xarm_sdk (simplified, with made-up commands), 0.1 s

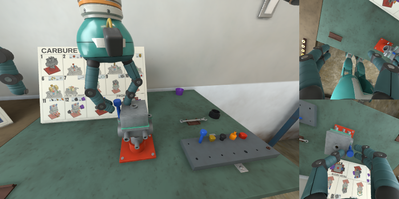R 404 27 170, 1 0 -100, -33 94 -1, 23, tips 0 -20 146, 12 20 147, -12 20 146. L 369 239 221, 1 -1 -100, 35 -94 1, 95, tips 0 56 146, 12 -55 147, -12 -56 147. Base. Head -9 29. Camera 198 -14 283, 87 -13 -48, -15 -99 0
right.set_servo_cartesian([404.1, 27.3, 169.8, -179.6, 0.3, -160.6])
right.set_gripper_position(152)
right.move_thumb(0.0, -19.9, 145.6)
right.move_index(11.5, 19.5, 146.6)
right.move_middle(-11.5, 20.0, 146.1)
left.set_servo_cartesian([369.4, 238.8, 220.9, 179.4, -0.1, 20.5])
left.set_gripper_position(638)
left.move_thumb(0.0, 56.3, 145.8)
left.move_index(11.5, -55.3, 146.6)
left.move_middle(-11.5, -55.5, 146.7)
base.move(0.0, 0.0, 0.0)
head.move(-8.6, 28.6)

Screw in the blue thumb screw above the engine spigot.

right.set_servo_cartesian([404.4, 27.4, 169.9, -179.6, 0.3, -148.8])
right.set_gripper_position(153)
right.move_thumb(0.0, -20.1, 145.6)
right.move_index(11.5, 20.3, 146.5)
right.move_middle(-11.5, 20.1, 146.1)
left.set_servo_cartesian([369.5, 238.8, 220.7, 179.4, -0.1, 20.6])
left.move_thumb(0.0, 56.4, 145.8)
left.move_index(11.5, -55.2, 146.8)
left.move_middle(-11.5, -55.9, 146.6)
head.move(-8.4, 28.6)
